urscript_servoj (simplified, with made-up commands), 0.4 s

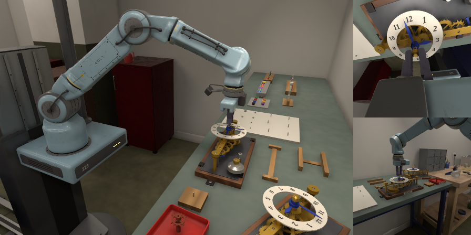R joints -20 44 -1 71 -21 76 -2, 646 203 132, 0 0 -100, -1 -100 0, 13. Torso joints 534. Base. Camera 781 -530 461, -39 83 -41, 91 42 0
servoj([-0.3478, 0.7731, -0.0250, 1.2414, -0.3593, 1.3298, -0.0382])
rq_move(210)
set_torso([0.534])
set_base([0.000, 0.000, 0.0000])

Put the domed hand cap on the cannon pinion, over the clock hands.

servoj([-0.3489, 0.7796, -0.0239, 1.2520, -0.3527, 1.3084, -0.0287])
rq_move(255)
